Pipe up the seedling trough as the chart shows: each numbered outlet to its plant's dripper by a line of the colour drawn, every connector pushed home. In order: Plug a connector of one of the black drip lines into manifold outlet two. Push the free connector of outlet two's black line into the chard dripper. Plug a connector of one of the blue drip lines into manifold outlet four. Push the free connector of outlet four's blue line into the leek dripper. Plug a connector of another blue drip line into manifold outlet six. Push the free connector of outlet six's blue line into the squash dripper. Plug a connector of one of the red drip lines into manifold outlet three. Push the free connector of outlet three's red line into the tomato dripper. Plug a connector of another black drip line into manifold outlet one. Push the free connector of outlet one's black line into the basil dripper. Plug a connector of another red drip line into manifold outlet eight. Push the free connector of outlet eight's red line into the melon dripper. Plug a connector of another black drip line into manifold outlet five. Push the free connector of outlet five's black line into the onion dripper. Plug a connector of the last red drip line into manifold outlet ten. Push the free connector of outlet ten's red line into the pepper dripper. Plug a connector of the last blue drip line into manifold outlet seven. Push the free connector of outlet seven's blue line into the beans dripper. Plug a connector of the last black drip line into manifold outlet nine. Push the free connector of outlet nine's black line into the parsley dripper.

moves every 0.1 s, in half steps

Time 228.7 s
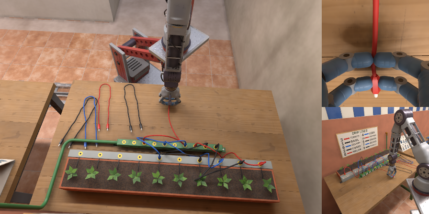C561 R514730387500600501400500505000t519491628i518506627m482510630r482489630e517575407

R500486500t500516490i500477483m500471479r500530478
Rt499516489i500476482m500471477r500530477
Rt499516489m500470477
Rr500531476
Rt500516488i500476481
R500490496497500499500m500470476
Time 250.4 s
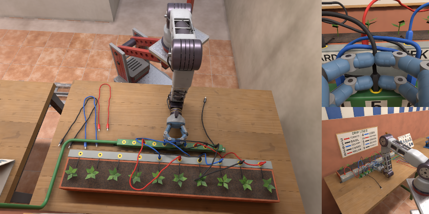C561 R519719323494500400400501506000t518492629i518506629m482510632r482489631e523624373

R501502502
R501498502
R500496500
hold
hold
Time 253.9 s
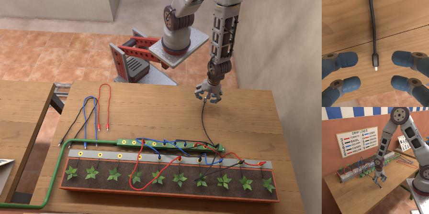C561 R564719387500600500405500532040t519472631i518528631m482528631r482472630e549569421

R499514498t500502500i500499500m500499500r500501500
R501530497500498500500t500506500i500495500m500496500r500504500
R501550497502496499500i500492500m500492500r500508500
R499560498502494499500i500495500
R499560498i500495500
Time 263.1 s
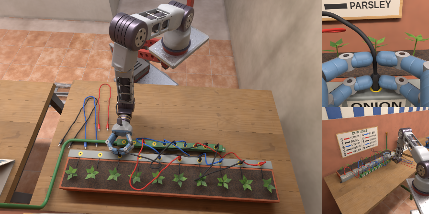C561 R456708308494501400400502506004t518489630i518510630m482511631r482488631e473615391

R500494539t500497501i500505500m500501498r500500498
R502492552t500496500i500505500m500504499r500496499
R503488565t500495500i500506500m500506500r500494500
R505478592t500491500i500508500m500509500r500491500
R505470617t500489502i500510500m500511501r500489501
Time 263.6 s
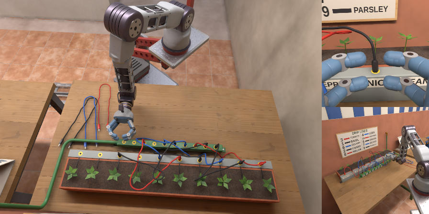C561 R456704326494501400400502506024t518480631i518519631m482519630r482481630e469610397

R506468625502500505500t500490501i500510500m500510500r500490500
R508470613508500514500r500493500
R508476575519500537500m500504500
R506482537530498561500t500499499
R503490512538496573500t500500499
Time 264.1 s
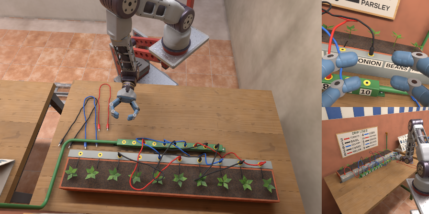C561 R458698346491515401405471504040t518472631i518528631m482528630r482472631e466596410

R499494507539494575500
R496500506540490574500
R494502507542486573500
R492506506541482571500
R489508505542480569500
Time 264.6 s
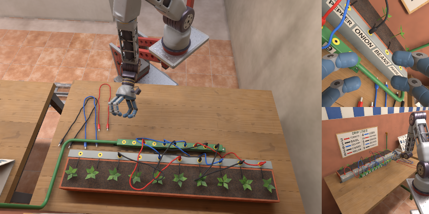C561 R457700348484541410442422475040t518472631i518528631m482528630r482472631e477581417

R487512506544476568500
R485512507546472567500
R484514507549470563500
R482514508549466559500
R478514510550462556500
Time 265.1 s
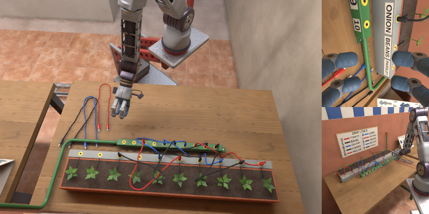C561 R452704350477564427500425434040t518472631i518528631m482528630r482472631e485574421

R476514511551460554500
R475512512554458550500
R475514512553456544500
R476512511549456535500
R477510508543460527500
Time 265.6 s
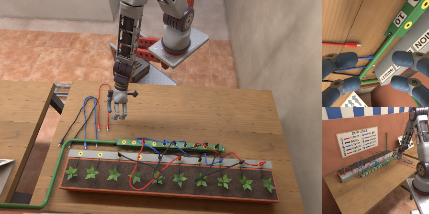C561 R446708354473582449551468420040t518472631i518528631m482528630r482472631e488572422

R477510508541460523500
R477512506541456518500
R475512507545450517500
R472510506543452511500
R476508505536458506500
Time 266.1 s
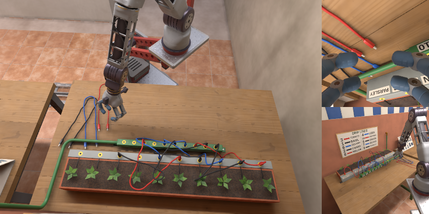C561 R440711356477593471582502442040t518472631i518528631m482528630r482472631e487574419

R479508503529462502500
R479512503530458499500
R475516503532448494500
R472522502534440489500
R473528499533440485500
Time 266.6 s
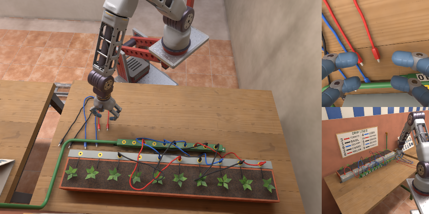C561 R434715358490599490598508485040t518472631i518528631m482528630r482472631e480581415

R479530498526448484500
R487530500516466486500
R493524499507484492500
R497516497503494497500
hold
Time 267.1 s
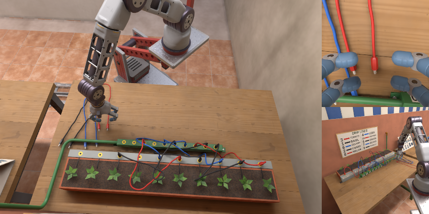C561 R432721358500600500600500507040t518472631i518528631m482528630r482472631e474590410

R500500500
hold
R500502500t500503500i500498500m500498500r500502500
R499514498t500506500i500494500m500495500r500506500
R497528497500498500500t500505500i500491500m500491500r500509500
R497544497t500503500i500495500m500495500r500505500
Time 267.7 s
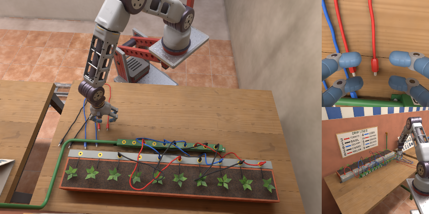C561 R432724357500600500600500507030t518477631i518523631m482524631r482477631e473591408

R497552499497498499500t500502500i500495500m500495500r500505500
R499552498i500497500m500496500r500503500
R500542500t500502500i500497500m500497500
R499530498t500504500
R500522500t500502499i500496499m500496499r500504499
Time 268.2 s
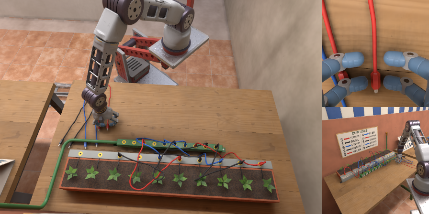C561 R431735357500600499600500508022t518480631i518518631m482518630r482482630e469598405

R500516500t500507496i500488494m500488494r500512494
R501516502t500499500i500499500m500499500r500499501
Rt500500501i500503501m500504501
Rm500506503r500494504
Rt500499502i500505502m500504502r500496502
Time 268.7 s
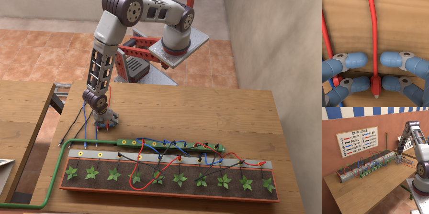C561 R431737357500600498600500508015t518484629i518514629m482516630r482484630e469600404

Rt500501502i500500502m500499502r500500502
Rt500504502i500497502m500496501r500504501
Rt500505501
Ri500496501m500495500r500505500
Rt500503500i500495500m500498500r500502500
